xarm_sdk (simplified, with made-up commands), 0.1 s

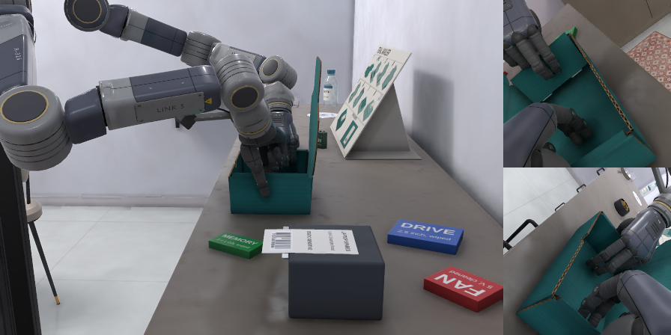R 533 -174 50, 23 3 -97, -1 100 3, 20, tips 15 30 124, 23 65 125, 6 65 124, -10 41 60, -22 40 55. L 535 9 18, 1 1 -100, -1 100 1, 67, tips 15 -6 125, 23 -87 125, 6 -88 125, -10 -40 66, -21 -39 59. Base. Camera 590 -1119 342, -8 96 -26, 100 8 -1
right.set_servo_cartesian([533.0, -174.3, 50.4, 178.3, 13.3, 180.0])
right.set_gripper_position(180)
right.move_thumb(15.5, 29.9, 124.0)
right.move_index(23.4, 65.2, 125.3)
right.move_middle(6.2, 65.2, 124.2)
right.move_ring(-9.7, 41.4, 60.3)
right.move_little(-21.7, 40.0, 54.7)
left.set_servo_cartesian([534.5, 9.2, 17.7, 179.3, 0.4, -179.2])
left.set_gripper_position(593)
left.move_thumb(14.6, -5.8, 124.6)
left.move_index(23.5, -87.3, 125.3)
left.move_middle(6.3, -88.2, 125.1)
left.move_ring(-9.7, -40.4, 66.1)
left.move_little(-21.0, -39.1, 59.4)
base.move(0.0, 0.0, 0.0)

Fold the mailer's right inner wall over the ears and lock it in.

right.set_servo_cartesian([532.3, -174.9, 38.0, 180.2, 15.3, 180.4])
right.set_gripper_position(164)
right.move_thumb(15.9, 31.2, 123.8)
right.move_index(23.3, 63.1, 125.0)
right.move_middle(6.2, 65.4, 124.1)
right.move_ring(-9.8, 41.4, 59.7)
right.move_little(-21.5, 39.8, 54.9)
left.set_servo_cartesian([533.9, 11.2, 10.0, 177.9, -0.1, -179.3])
left.set_gripper_position(608)
left.move_thumb(14.7, -5.9, 124.6)
left.move_index(23.4, -86.9, 125.3)
left.move_middle(6.1, -91.8, 126.3)
left.move_ring(-10.0, -40.4, 65.5)
left.move_little(-21.6, -39.0, 59.7)
